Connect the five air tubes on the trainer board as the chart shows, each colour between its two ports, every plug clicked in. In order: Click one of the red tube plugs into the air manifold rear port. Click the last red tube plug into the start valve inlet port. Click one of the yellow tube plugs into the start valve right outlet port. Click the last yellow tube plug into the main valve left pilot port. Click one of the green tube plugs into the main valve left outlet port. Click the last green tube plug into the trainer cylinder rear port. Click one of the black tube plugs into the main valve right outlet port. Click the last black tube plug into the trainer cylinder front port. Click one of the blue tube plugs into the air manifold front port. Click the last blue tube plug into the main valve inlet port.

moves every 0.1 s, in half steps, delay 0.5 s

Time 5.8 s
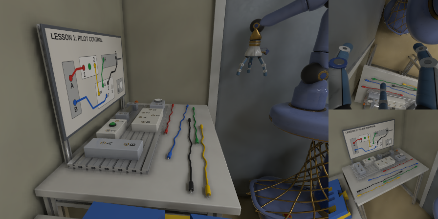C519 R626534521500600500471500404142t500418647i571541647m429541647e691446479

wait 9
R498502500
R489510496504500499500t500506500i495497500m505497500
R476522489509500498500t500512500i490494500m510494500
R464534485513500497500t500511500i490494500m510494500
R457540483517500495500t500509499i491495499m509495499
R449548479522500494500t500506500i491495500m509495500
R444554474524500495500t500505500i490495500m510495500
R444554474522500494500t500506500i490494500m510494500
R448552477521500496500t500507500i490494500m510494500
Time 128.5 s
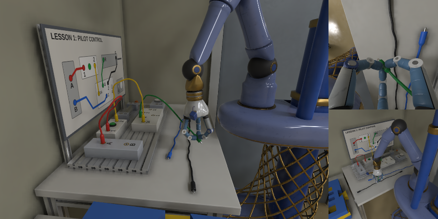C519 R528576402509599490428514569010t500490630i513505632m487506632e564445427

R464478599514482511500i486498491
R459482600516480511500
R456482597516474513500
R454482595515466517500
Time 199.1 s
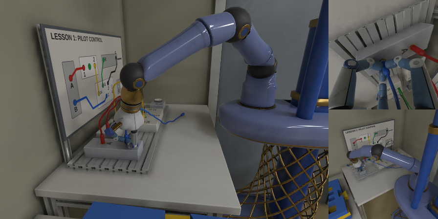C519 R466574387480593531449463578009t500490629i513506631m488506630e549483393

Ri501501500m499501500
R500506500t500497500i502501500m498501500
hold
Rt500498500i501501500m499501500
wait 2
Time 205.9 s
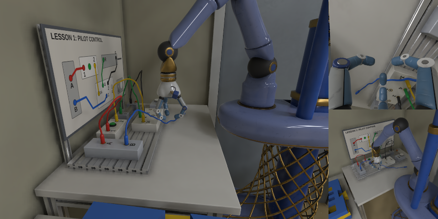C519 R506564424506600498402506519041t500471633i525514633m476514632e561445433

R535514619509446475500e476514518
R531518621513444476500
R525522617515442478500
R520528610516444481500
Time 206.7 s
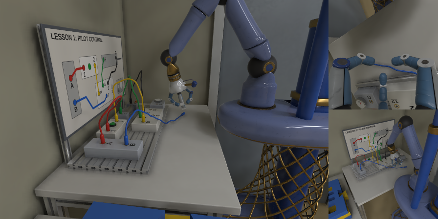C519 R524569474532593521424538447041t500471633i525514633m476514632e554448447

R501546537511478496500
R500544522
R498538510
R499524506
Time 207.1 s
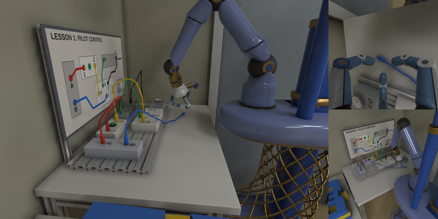C519 R526576493530586542452551429041t500471633i525514633m476514632e547454448

hold
hold
hold
R498510502500498500500t500506500i495497500m504498501
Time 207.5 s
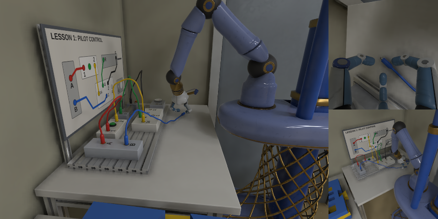C519 R526584498527583548460555427041t500471633i525514633m476514632e542459446

R495520503500496500500
R497522504m504498500
R500518502t500504498i495497497m505497497
R500510500500500500500t500508495i489494493m511495493
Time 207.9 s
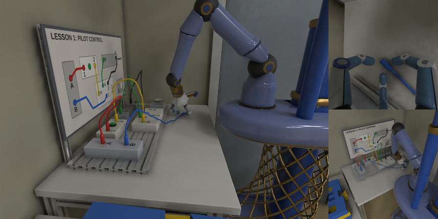C519 R526586498527583549460556427041t500471633i525514633m476514632e539462446

Rt500511493i486494491m514494491
Rt500507496i490496495m510496495
Rt500493504i506506505m494506506
Rt500489507i508508506m493508507
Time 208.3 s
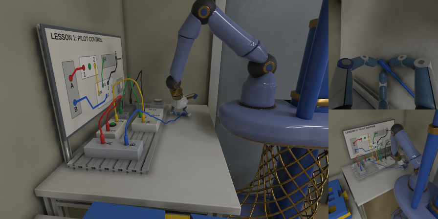C519 R526590499526583549461556427028t500478633i520509632m480510631e537465446

Ri509510506m492509507
R500506500t500497501i508509505m492509505
R500510500t500501499i506508504m493508504
R500512500t500501499i506508504m493508504
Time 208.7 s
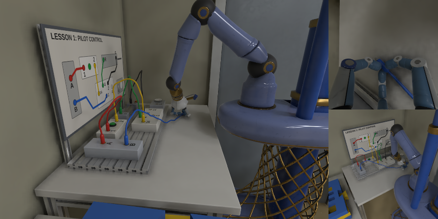C519 R525591499526583549461555426013t500487627i514505628m486505628e537465446

Rt500501500i506509504m493509504
hold
Ri507510505m493510505
Rt500501500i505509504m495509504
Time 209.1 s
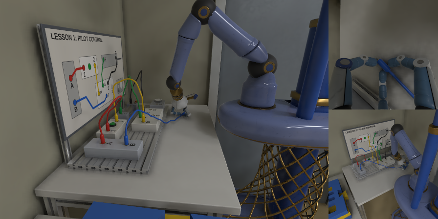C519 R526590499526583549461555426026t500477633i518509632m482509632e537465446

Rt500505500i498501502m502501502
Rt500505500i497500501m503500501
Rt500505500m504500501
R500512502t500499500i495500501m505500501
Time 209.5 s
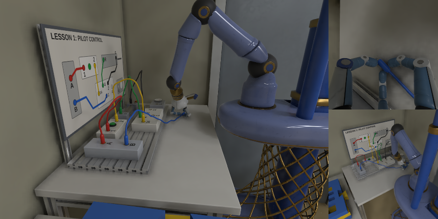C519 R526590499526584549461555426026t500478633i518509632m482509632e537464446

Rt500499500i495500501m505500501
Ri495500500m505500500
R502510502i494501500m506500500
Ri495501500m506501500
Rt500502500i497502500m503502499
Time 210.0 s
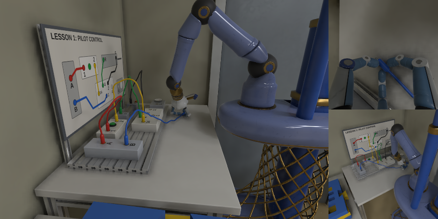C519 R526590499526583549461555426021t500481633i517507632m483506632e537465446

Rt500504498i495501497m505501496
R502504502m505501497
R502494502
R502480502t500502500
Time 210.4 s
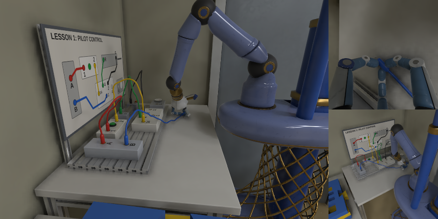C519 R525591498526583549461555426016t500480632i514504632m487504633e537465446

R502466502t500501500i494499497m506499497
R500460500t500502500
R500458500t500502499i493498496m508498496
R500470500i492498495m508498495
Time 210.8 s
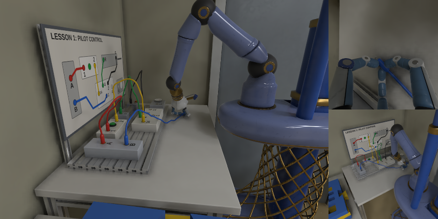C519 R525590499526583549461555426014t500482631i513504632m487504632e537464446

R500486500t500502499m509497495
Rt500502499i490497494m510497494
Rt500502499m510497493
Rt500502499i489496493m511497493
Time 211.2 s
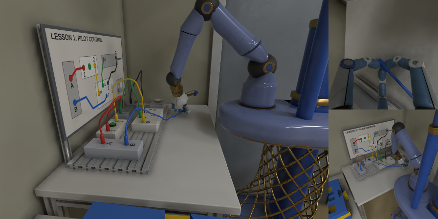C519 R526583499526583549461556427013t500484631i513505632m488505632e542458447

Rm511497492
R496498497498500502500i488497492
R486486487486500507500m512497492
R477472475474498515500
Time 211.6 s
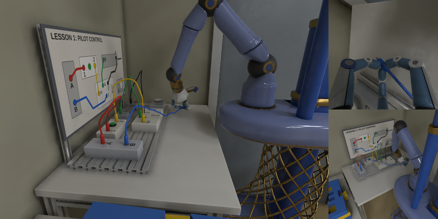C519 R526580499526583549461556427011t500486630i513505632m488504632e543457447

R470468467469500524500
R466470465469502532500t500501501
R466474465472506539500m512498492
R468476465473510541500
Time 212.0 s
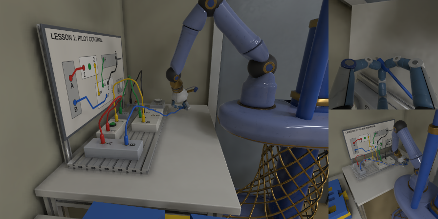C519 R525580498525584548461554426011t500486629i513504632m488504632e545455448

R468478465474514540500
R466480465474516540500
R466480465474516540500i487497492m513498492
R468480465474518540500
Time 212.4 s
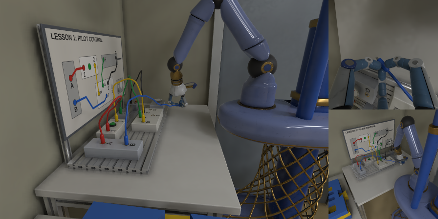C519 R519575492511594531454532418011t500486629i513505632m488504632e555448454

R468480465474522538500
R467482463472524535500i487497491m513498491
R465484462471524531500
R463482462470526529500t500500501
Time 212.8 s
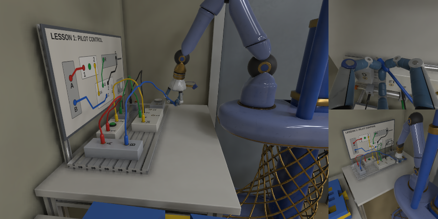C519 R510570483481597512440498420011t500487629i513505632m488504632e568442461

R461482459466528528500
R461484459465528523500i487498491m513499491
R461488459465530519500
R459494459466530518500
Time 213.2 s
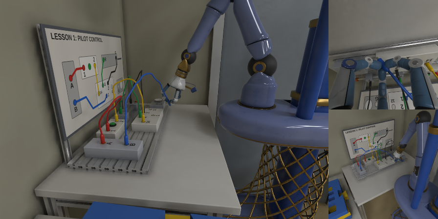C519 R503566475460592501433471432010t500487630i513505632m488504632e574441468

R463504462469524512500t500499501
R470514469476518507500
R480524480487508505500
R488526487
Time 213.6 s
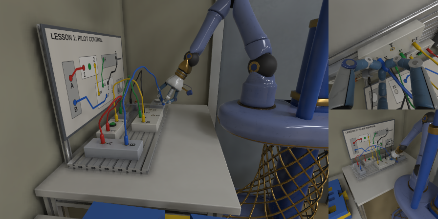C519 R494561466441580490429443459011t500487630i513505632m488504632e577446484

R495518495
hold
hold
hold
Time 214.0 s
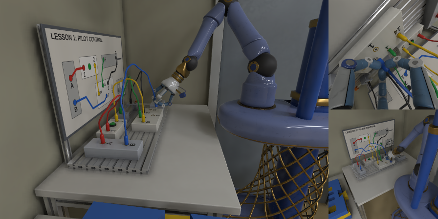C519 R487562459434574486428433482011t500486630i513505632m488504632e573452491

hold
R502510502e498514518
R504518503500500502500t500499501e496526528
R504514503m514499491e496518520
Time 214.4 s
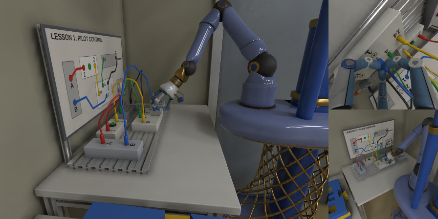C519 R485566458433573485429431484011t500486630i513505632m488504632e569456495

Re499506506
hold
hold
R496504501
R489508502
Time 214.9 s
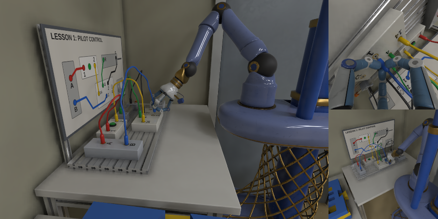C519 R485568458432572485430431484011t500486630i513505632m488504632e568460499

R487508503
R491504502i486498491
R496504501
R498506500t500503498i489496493m511496493
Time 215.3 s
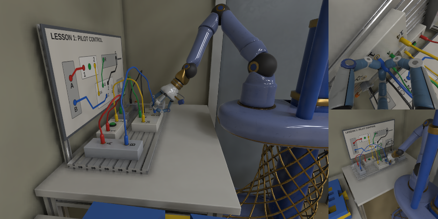C519 R485569458432572485430431484012t500485630i513505632m488505632e568460499

hold
hold
hold
Rm511496492
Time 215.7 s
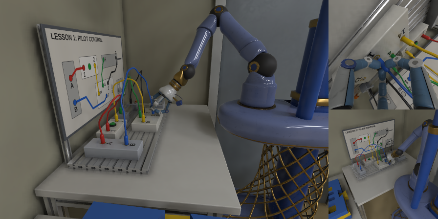C519 R483570459432572485430431484012t500485631i513505632m488505632e566462500

R502504500502500492500
R502508500504500478500t500501500
R502510500506500469500
R502508500507500465500
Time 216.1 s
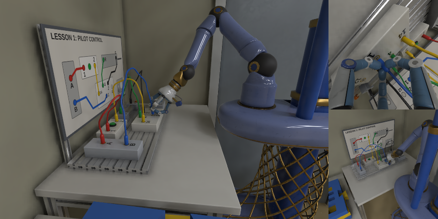C519 R483571459432572485430431484011t500486629i513505632m488505632e566462500

R502506500508502463500t500500499m511496493
R500502500507502465500
R498496500507502475500
R500496502505502487500
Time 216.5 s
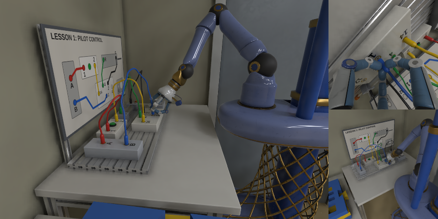C519 R483572459440579486423438482010t500488629i513505632m488505632e563455489

hold
hold
hold
hold
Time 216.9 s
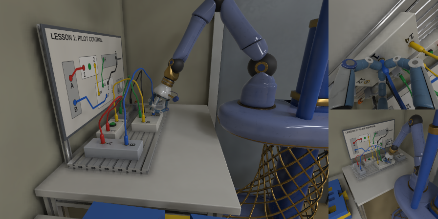C519 R484573459460591490411459480010t500488628i513504631m488504631e556449461

hold
hold
hold
hold
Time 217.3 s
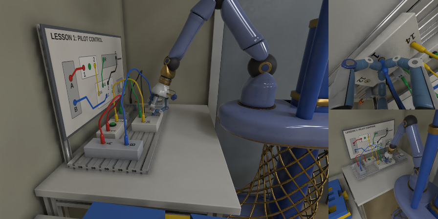C519 R484572459464593491409463480009t500488628i513503632m488503631e555449458

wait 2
Ri490497493
R502500500t500499501i492499495m507499495
Rt500496503i498502499m501502499
Rt500494504i503505501m497505501
Ri503505501m496506501
Ri503505501m496505501
Rt500499501m498503501
Ri500501500m499501500
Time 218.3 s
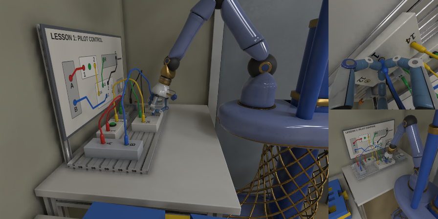C519 R484573459464593491409463480010t500487629i513504631m488503631e555449458

hold
R496496499m500499500
R493492496500500498500
R493490494
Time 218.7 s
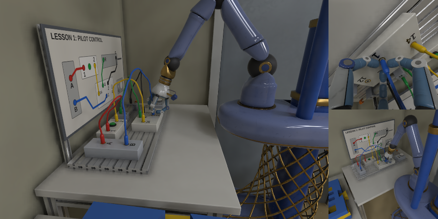C519 R484573459464593492409463480022t500482632i516510633m484510633e555449458

R493492494500498498500
R494494499
hold
hold
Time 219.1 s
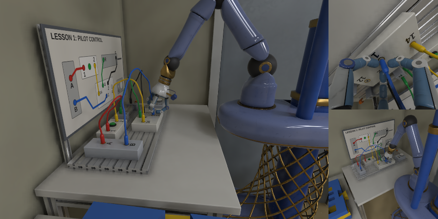C519 R484572459464593492409463480022t500481633i516510633m483509633e555449457

hold
Rt500505500i496497500m505498500
Rt500501500
Ri496497500m505498500
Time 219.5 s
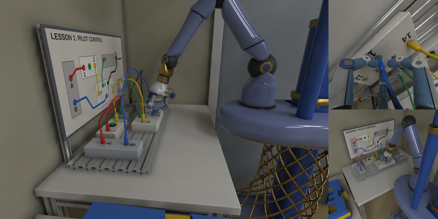C519 R483571458465593491409464479022t500481633i516510633m484509633e555448455

Ri496497500m502499500
Ri496498500m499500500
Ri495498500m499500500
Rt500506497i493496495m508495495
R500500500t500511493i488493489m516491488
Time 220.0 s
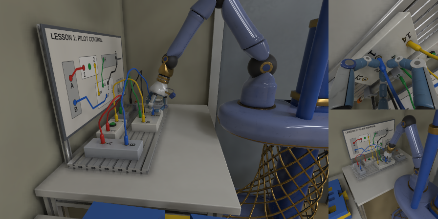C519 R483571458465593491409464479016t500483633i513507633m487508633e555448455

Rt500514491i486492486m518490485
Ri487492488m516491487
R496500499501500496500t500515490i485492487m516490486
R495502497503500484500t500516488i483491485m518489484
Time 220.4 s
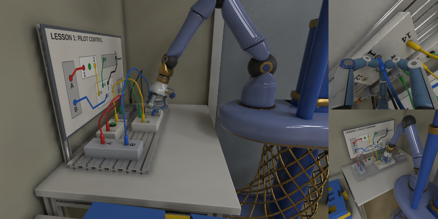C519 R483571458465593491409464479014t500482633i510506633m487507633e555448455

R495506497506500481500t500517488
R496510497m518489484
R498514498
R498518498
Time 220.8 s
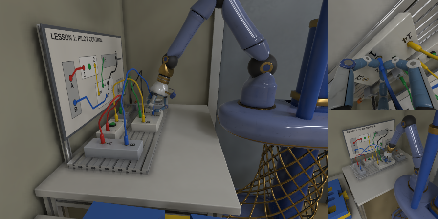C519 R483571458466593492409465479010t500482633i509504631m490506632e555448455

R496520497
R496518499
Ri482491484
hold
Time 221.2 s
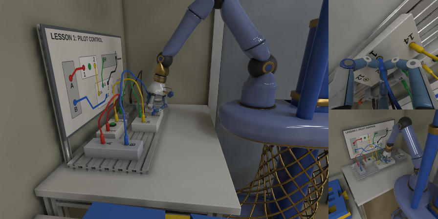C519 R483571458475597494406474478009t500483632i509504631m490506631e552450449

hold
R500504500
R500494500
R502492500
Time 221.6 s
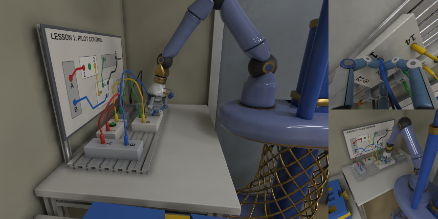C519 R483573458475597494406474478010t500483632i509504630m490507631e551451449

Rt500515489i483492486m517490485
Rt500511492i487494490m513492489
hold
hold
hold
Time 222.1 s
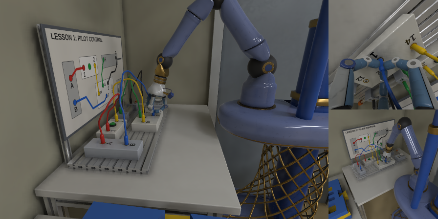C519 R483572458475597494406474478009t500484633i509504631m490506631e552450449

R500494500
R498492500
hold
Rt500513490i485493487m515491487
Rt500515489i483492485m517490485
Rt500516487i481492483m519489483
R500494500t500509494i489495492m511494492
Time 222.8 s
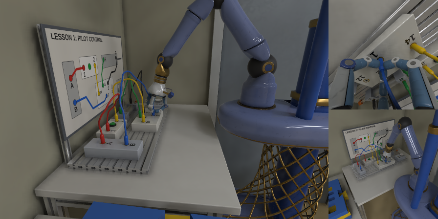C519 R483572458475597494406474478009t500483633i509504631m490506631e552450449

Rt500501499i499499499m501499499
Rt500499500i501500500m499500500
Rt500498500i501501500m499501500
R502498500t500498499i502502499m498501499
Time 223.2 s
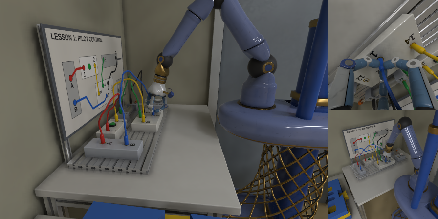C519 R483572458475597494406474478009t500483633i509504631m490506631e552450449

Rt500497500i502502500m498501500
Rt500493499i509506500m492504500
Rt500488501i513509501m488507501
Rt500489500i514509501m487508501
Rt500494500
